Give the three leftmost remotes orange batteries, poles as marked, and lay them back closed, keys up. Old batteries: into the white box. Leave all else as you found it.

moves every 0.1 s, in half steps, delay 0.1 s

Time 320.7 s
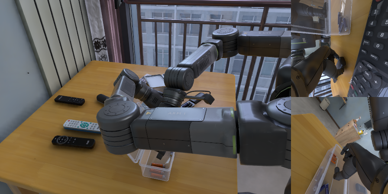C535 R506630364471595487478480405036t515512614i515583616m506543575r490540566l478539560e572584453 L518641417549576543434500575017t512474623i514430625m506455563r490457556l478459551e484585344

R502504499i500503505 Lt508462484
R502504501
R502504501t500499501
R502504501
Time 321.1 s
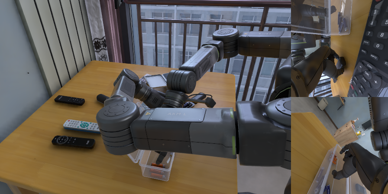C535 R506631364468594485478477405045t515506622i515588623m506543575r490540566l478539560e573585454 L518640417549576543434500575017t512474623i514430625m506455563r490457556l478459551e483586344

R502504501t500499500
R502504501
R502504501
R502504501
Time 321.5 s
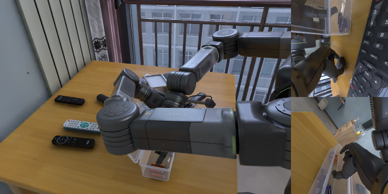C535 R506632364468594485478477405046t515505622i515588623m506543575r490540566l478539560e574586454 L518640417549576543434500575017t512474623i514430625m506455563r490457556l478459551e483586344

R502504501
R502504501t499500500
hold
R502502501
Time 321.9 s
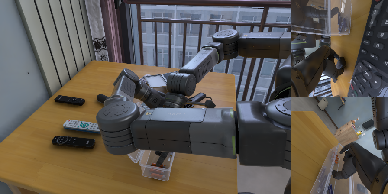C535 R506633364468594485478477405046t515505622i515588623m506543575r490540566l478539560e574586454 L518640417549576543434500575017t512474623i514430625m506455563r490457556l478459551e483586344

R500504500
R500510500
R502512499
R502514499
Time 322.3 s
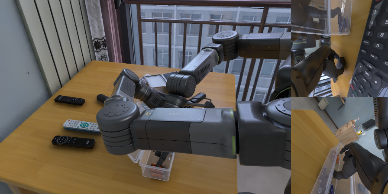C535 R506635364468594485478477405045t514505622i515588623m506543575r490540566l478539560e574588453 L518640417549576543434500575017t512474623i514430625m506455563r490457556l478459551e483586344

R504514501
R505510505
R505504512
R506502516t499499500
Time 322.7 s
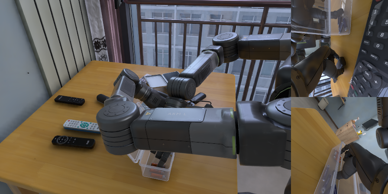C535 R506637364468594485478477405044t514506622i515588623m506543575r490540566l478539560e574589453 L518640417549576543434500575017t512474624i514430625m506455563r490457556l478459551e483586344

R506498516t499498500
R504486507t499497500
R501476498
R501478496t502499500
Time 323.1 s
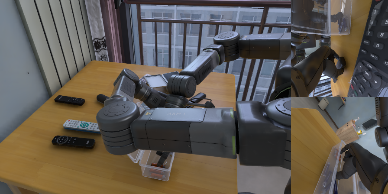C535 R507635366468594485478477405046t513505622i515588623m506543575r490540566l478539560e575588455 L518640417549576543434500575017t512474623i514430625m506455563r490457556l478459551e483586344

hold
R502496501
hold
hold
R502482501502500499500t500504495i500495491
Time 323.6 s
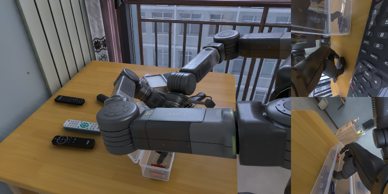C535 R507634366468594485478477405046t515505622i515588623m506543575r490540566l478539560e575588455 L518640417549576543434500575017t512474624i514430625m506455563r490457556l478459551e483586344

R500470500503498497500t501509487i501489484
R500474500504498495500t501512485i501490486
R500490500504500493500t501511489i501490493
R500496500506500493500t501511496i501490499
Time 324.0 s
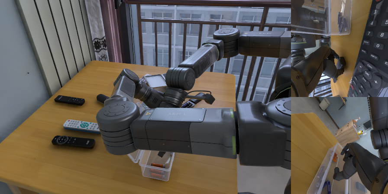C535 R507630366471595487478480405029t516516609i516576608m506543575r490540566l478539560e574585455 L518640417549576543434500575017t512474624i514430625m506455563r490457556l478459551e483586344

R500498500506498493500t501510499i501488500
R500498500504498493500t501509500i501490500e490486491
R500498500504498493500t501506500i501495500
R498498499506500493500t501504500i501497500
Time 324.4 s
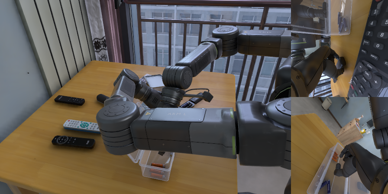C535 R506630366476597490478484404011t517528607i518563608m506543575r490540566l478539560e572582453 L518640417549576543434500575017t512474624i514430625m506455563r490457556l478459551e483586344

R500498500506500493500t500499500
R499498502504500493500t499497499i500495499m500500498r500500498l501500498
R499498502504500493500t500501500i500499500m500501500r500500499l501500500
R500498500506500493500t500501499i500499499
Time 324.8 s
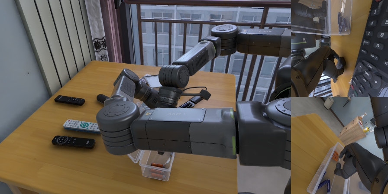C535 R506630367481598493478489403009t517528606i518560608m506543573r490540565l479539559e570580451 L518640417549576543434500575017t512474624i514430625m506455563r490457556l478459551e483586344

R500498500506500493500t500504499i500498499m500500499r500500499l500500499
R500498500505498491500t500503500i499501500m500500501r500500501l500500501
R498498499504498493500t500501500i500499500m500499500r500501500l500500499
R498498499506500493500t500501501i499502501m500500501r500500501l500500501
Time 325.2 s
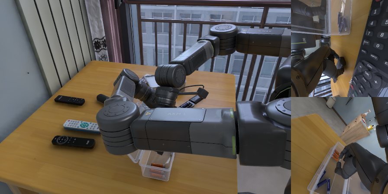C535 R506630367487599497478494403005t517532606i518560607m506544574r490540566l479539559e568579448 L518640417549576543434500575017t512474624i514430625m506455563r490457556l478459551e483586344

R499498502506500493500
R499498502506500493500
R500498500504500493500i500501500
hold
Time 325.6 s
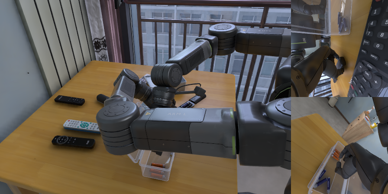C535 R505630367491600501478499403005t517532607i518561608m506543574r490540566l478539560e567578446 L518640417549576543434500575017t512474624i514430625m506455563r490457556l478459551e483586344

R502498501501500498500
hold
R502498501
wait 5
R501510490504500516500e502508501
R499524481507500529500e505520504
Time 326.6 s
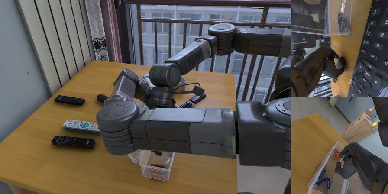C535 R505630367493600501478500403005t517532607i518562608m506543574r490540566l478539560e566577445 L518640417549576543434500575017t512474624i514430625m506455563r490457556l478459551e483586344

R500536479506500531500e506538502
R500542485506500522500e506550500
R500538492503500513500e507548496
R503530497e507540496
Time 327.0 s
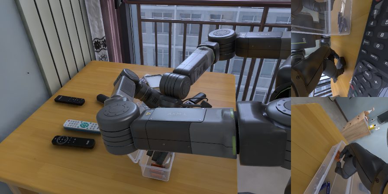C535 R504637364475597506478500403005t517532607i518562608m506543574r490540566l478539560e567584445 L518640417549576543434500575017t512474624i514430625m506455563r490457556l478459551e483586344

R504514507e510528503
R506506514e511524507
R507502521
R507502519
